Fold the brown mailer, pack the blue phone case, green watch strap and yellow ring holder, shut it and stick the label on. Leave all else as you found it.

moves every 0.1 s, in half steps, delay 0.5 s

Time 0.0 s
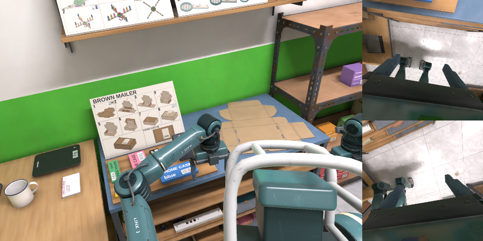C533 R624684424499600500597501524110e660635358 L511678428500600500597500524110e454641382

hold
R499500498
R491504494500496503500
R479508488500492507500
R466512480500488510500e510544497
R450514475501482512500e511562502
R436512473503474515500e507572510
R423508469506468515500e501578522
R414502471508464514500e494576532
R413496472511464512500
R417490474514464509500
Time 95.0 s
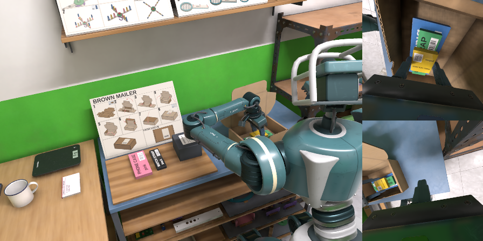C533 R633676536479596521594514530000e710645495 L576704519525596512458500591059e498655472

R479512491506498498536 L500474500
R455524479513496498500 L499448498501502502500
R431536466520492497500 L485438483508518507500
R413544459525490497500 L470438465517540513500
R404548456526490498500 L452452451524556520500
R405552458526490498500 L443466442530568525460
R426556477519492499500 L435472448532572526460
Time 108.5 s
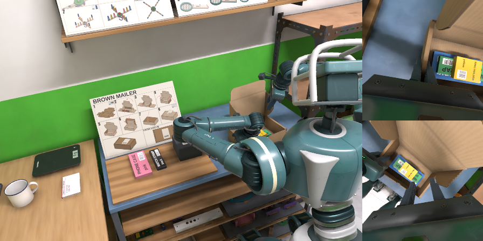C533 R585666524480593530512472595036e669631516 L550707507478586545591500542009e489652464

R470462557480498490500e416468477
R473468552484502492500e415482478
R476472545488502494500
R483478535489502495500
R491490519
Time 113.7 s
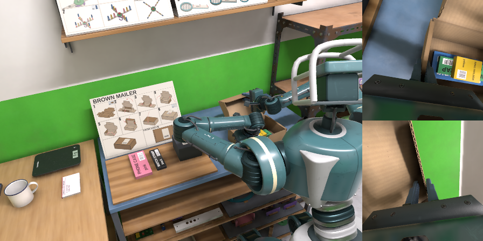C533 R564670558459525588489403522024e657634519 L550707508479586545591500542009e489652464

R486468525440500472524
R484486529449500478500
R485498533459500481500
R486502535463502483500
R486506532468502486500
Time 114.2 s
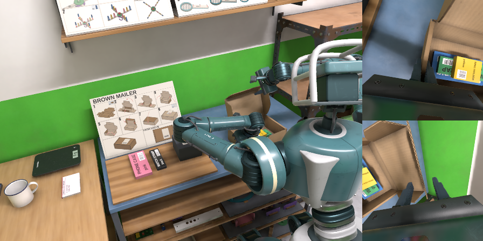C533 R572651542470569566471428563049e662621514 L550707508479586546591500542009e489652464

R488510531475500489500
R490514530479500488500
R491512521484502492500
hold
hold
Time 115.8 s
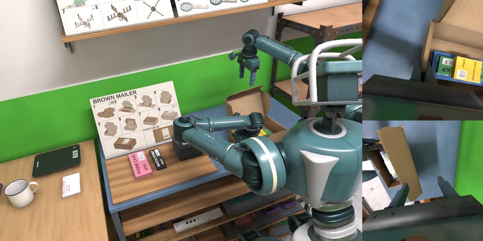C533 R565652556497600506457493590069e621624509 L550707508479586546591500542009e489652464

R508528484499500498494
R508530487497500500500
R506530488497500500489
R508524484500500500500
R511516477503500500490
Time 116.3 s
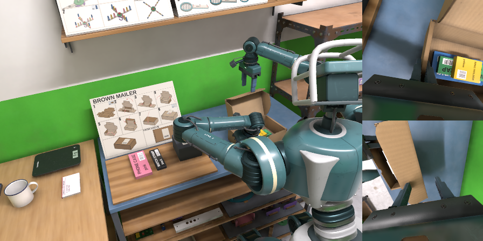C533 R567658551498600503457497590060e629626513 L550707508479586546591500542009e489652464

R511514475503500500500
R513514473503500500493
R513516473
R512516476500500500493
R512518476503500500500e527500503
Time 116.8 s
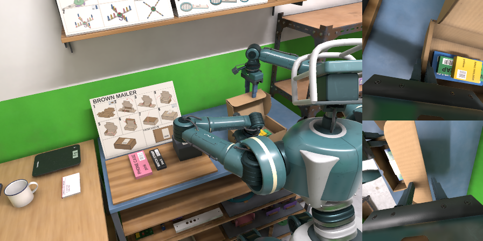C533 R569665547499600502458498591043e636629516 L550707508479586546591500542009e489651464

R512518476504500502494e528498502
R512522476503500500500
R509520479503500500500
R506514488
hold
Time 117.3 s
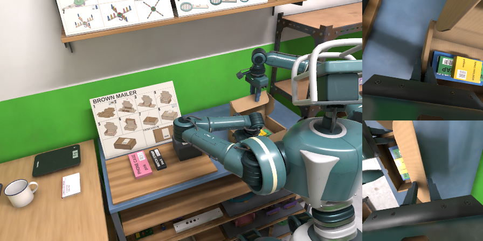C533 R573667539498600504458495591024e644630518 L550707508479586546591500542009e489651464

hold
L500508500499502498523
L502498499
L506476491500502500500
L511450477
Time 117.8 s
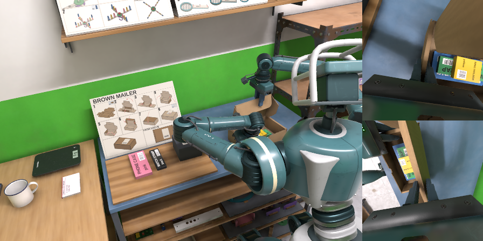C533 R576670533496600508458491590019e651630518 L550707508479586546591500542009e489652464

L511436465499500498500
R500506497503500500500 L499432458496500495500
R505514484514500505500 L462440451487500485500
R513524471525500511500 L424450447477500472540
R517534463533500515500 L402454448477492465540e407506345
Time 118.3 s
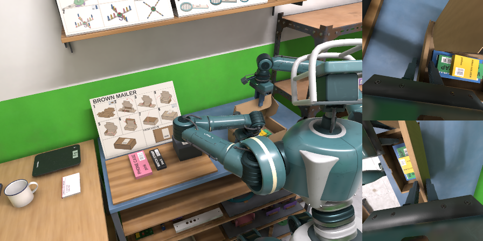C533 R576670533496600507458492590019e651630518 L551703506479587546591500541032e489650464

R518540460536500516500 L404458456481478464540e433504351
R517546463537498517500 L424470484493452473535
R515550467537498517500 L449484512504426485500
R513552473536500518500 L464492529507414492500
R509550479535500517500 L470496530508414494500
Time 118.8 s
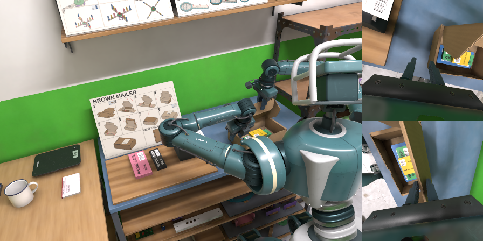C533 R578673529491597521459477588019e656630518 L541687493493593536590491542038e478644449

R507546485529500513500 L470496530511412495500
R503538490521498509500 L471494528511412495500e515484534
R501524494512498506500 L473494527511414495500
R500512500503500500500 L473496527511414495500
R498504501499500498490 L474496526511412495500e522476536
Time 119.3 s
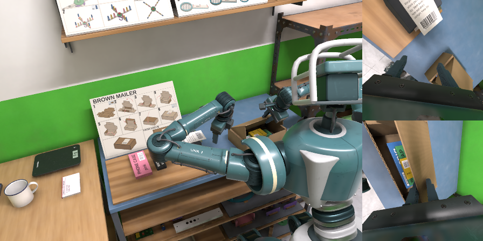C533 R583685519475581553466441573019e665633518 L525681492492594532548475584078e469644430

R498504501499500498497 L473496524511412495500e524458530
R498504501497500500490 L475496523511414495500e521456522
L475496523511414495500e527452523
L478496524509412496500e528456524
R500508500495500496500 L478496524511414495500e528460522
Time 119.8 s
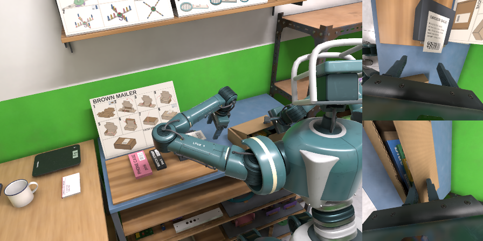C533 R583691517470570565470429563021e663637519 L517679500472592526470466589078e473641439

L478498524511416495500e524470520
L479496523511418495500e521484522
R500510500 L484496519508430497500e519488519
L489498513506448498500e518482511
Re499494498 L493500508504472499500e511484505
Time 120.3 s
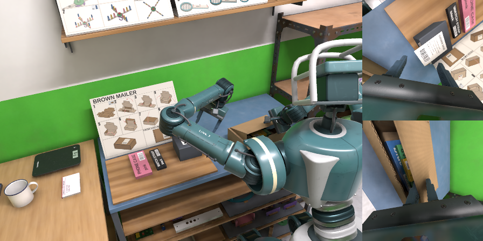C533 R583690517469569566471427562018e663637519 L510678506462592506414462534078e480630446

L498500504502490499500
hold
hold
hold
hold
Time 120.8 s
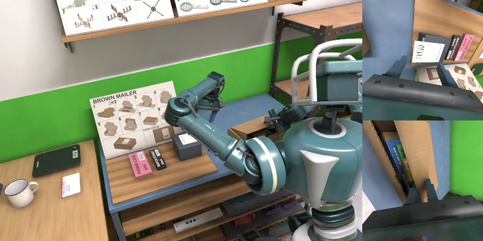C533 R583690517469568566471427562018e663637519 L506677511467594490410465473078e485624451

R505510489487500492510
R509508479479500488518
R509506479475502489500
R507504482472502488512
R507506485471500487500
R506506488473500487510
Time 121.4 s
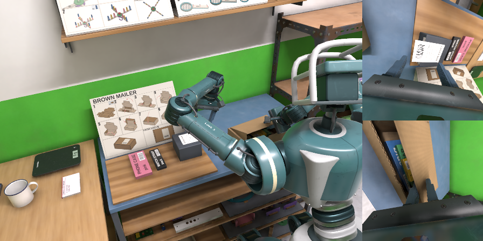C533 R584691516470571564470429564024e663636519 L506677511468594490410466471078e486623451

R506508488477500489500
R505510489479500491503
R505518489482500493500
R504522492488500494500
R504526492492500496500
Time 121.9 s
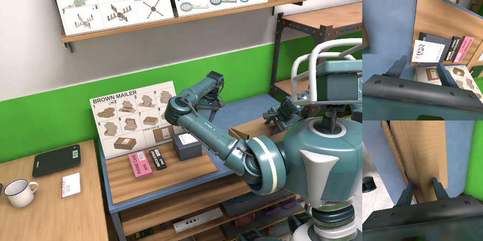C533 R586692512478586547464449578052e665635519 L506677511468594490410466471078e486623451

R502526496495500496500
R502528499
R502524499
R502516499
hold
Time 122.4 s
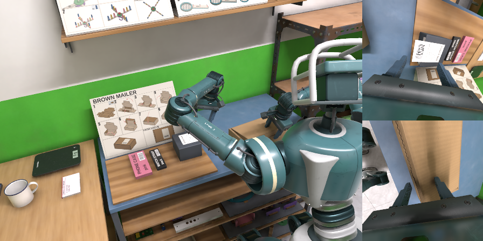C533 R587696509485594532461465585059e665638519 L506677511468594490410466471078e486623451

hold
R500480500 L492526496
R501454502494502499460 L485550493
R501440514491508501460 L480558493
R504448526484516502460e521478492 L482554493
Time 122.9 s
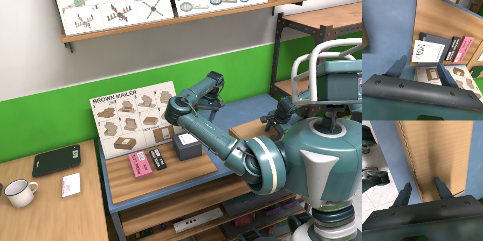C533 R587700509485594532461465585060e664640520 L506677511468594490410466471078e486623451

R506470532477522502460 L484544495
R506488535474524504464 L484536495
R506496538474524504500 L484522495
R506496538472524503500 L486510495
R506494538472524503500 L490496497
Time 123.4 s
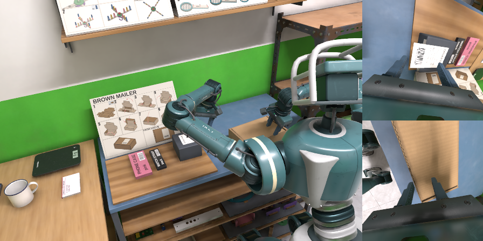C533 R588691511486595528464469588040e666637519 L502687510467594490411466471078e483627450

R506494538474524504500 L496484498
R507494537474526504500 L497476500
R507494537472526503500 L496476498
R506494538472524503500 L494476499
R503494538474524504500 L496476501
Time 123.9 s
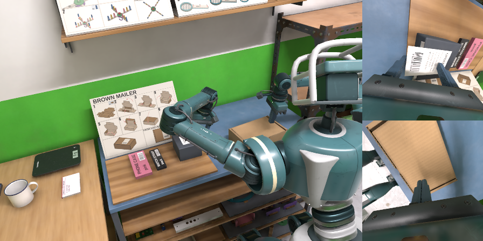C533 R589687521487599505486493599000e671638518 L498694508467594490411466471078e481631448

R503494538475524503500 L501486502
R503494538475524503500 L508498501500500500486
R504494532477522502500 L511502502
R502494526481518501500 L512502503500500500481
R501496514491510501500 L511502505
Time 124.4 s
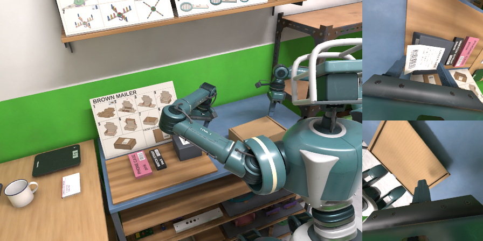C533 R591685531483597482509520598000e671642519 L497687508467594490411466471078e480629447

L510504503500500500488
R500500500500500500500 L508502501
L506502501
hold
L501500502
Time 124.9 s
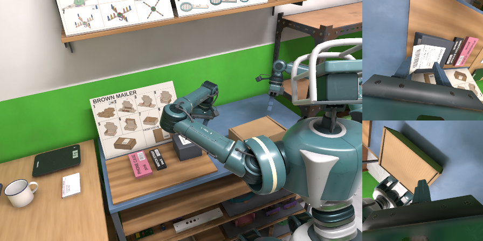C533 R591683540475591466527540588000e668645520 L499687509467594490411466471054e481628448

L501500502500500500477
hold
L500500500
hold
L502500499500500500480
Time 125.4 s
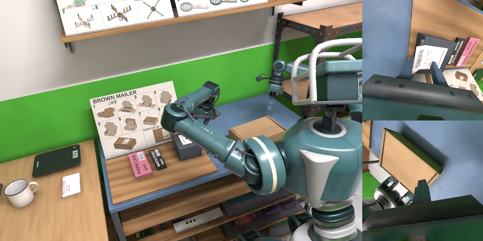C533 R591683540475591466527540588000e668645520 L501687509467594490411466471043e482628449

hold
L501500502
hold
hold
hold
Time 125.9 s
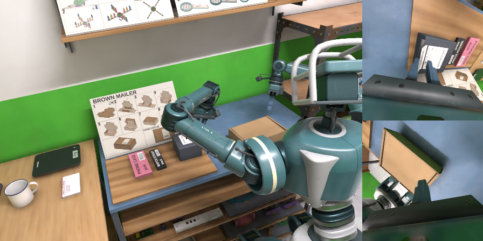C533 R591683540475591466527540588000e668645520 L501687509467594490411466471016e482628449

hold
hold
hold
hold
hold
hold
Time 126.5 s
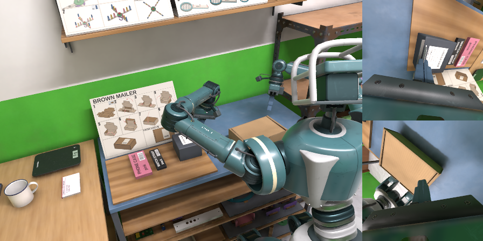C533 R591683540475591466527540588000e668645520 L501687509467594489411466471000e482628449

hold
R499500498
hold
hold
hold
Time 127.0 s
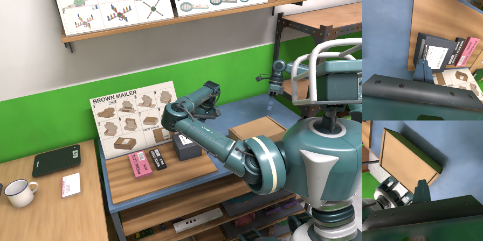C533 R591683540475591466527540588000e668645520 L501687509467594490411466471000e482628450

L497482500
L496464498
L493456498e503480490
Re502492499 L494454499e506476491
L494446499
L497438500500502500500
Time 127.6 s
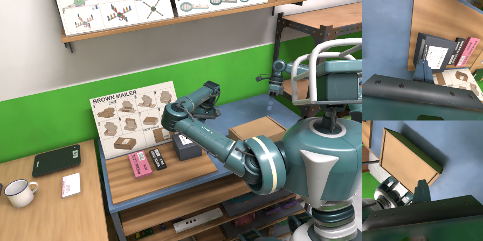C533 R591683540475591466527540588000e668645520 L501687509468594490411466471000e482628449

L508434501500508503500e520458493
L528438504502518506500e528450497
L567464510505538511500e531462509
L602496517507556517500e539472526
L619512520510562520500
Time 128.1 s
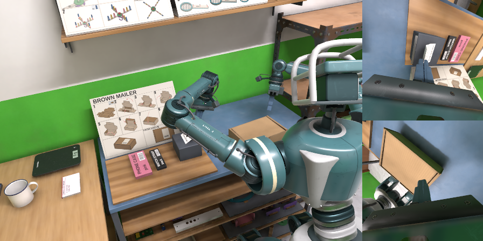C533 R591683540475591466527540588000e668644520 L500673509468594490410466471000e483623447

L624514521510564520500
L623516522509564519500
L624516521507566517500
L627516521509566519500
L627516521510564517500e573488539
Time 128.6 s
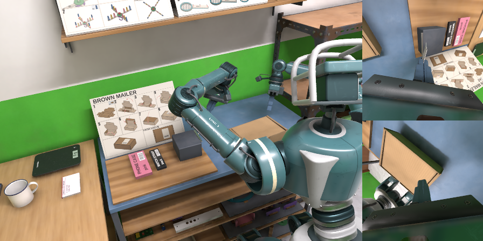C533 R591683540475591466527540588000e668645520 L517664512457590507410457501000e491613449

L626516520510564517500e575490535
L622514518509562516500e571496530
L601510516507550512500
L574508513504536509500
L540504508504520505500
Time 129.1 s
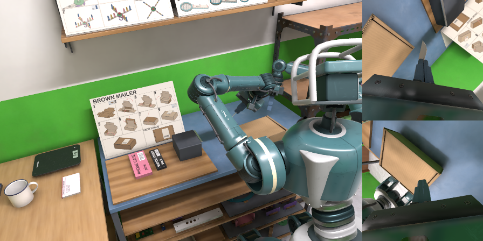C533 R591683540475591466527540588000e668644520 L552668518456579542435439546000e507609462

hold
hold
hold
L500500500
hold
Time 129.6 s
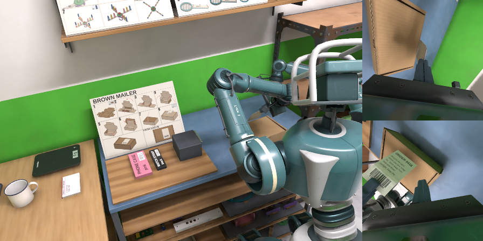C533 R591683540475591466527540588000e668644520 L579672522470571564470430565000e525608469

hold
L499500498
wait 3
L503516500
L506532501
L506534495
L509530486500502500500
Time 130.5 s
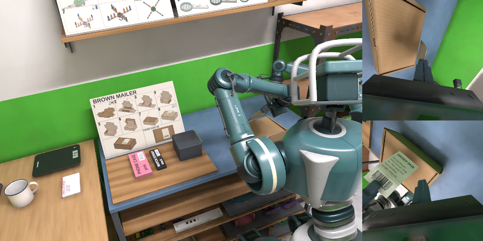C533 R591683540475591466527540588000e668644520 L579672522471571565471429564000e525608470

L510526480
R499502498 L509526479
R481508491 L507526480
R461518481 L507528482
R447524475 L505530486
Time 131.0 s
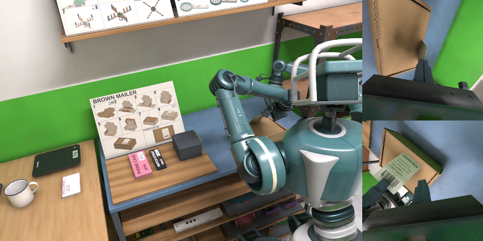C533 R591683540475591466527540588000e668644520 L580677522471571565471429564000e527610472

R442528471 L505532489
R440530469 L503532490
R444530474e461508504 L502530493
R463530483e472506503 L502520496
R484528492
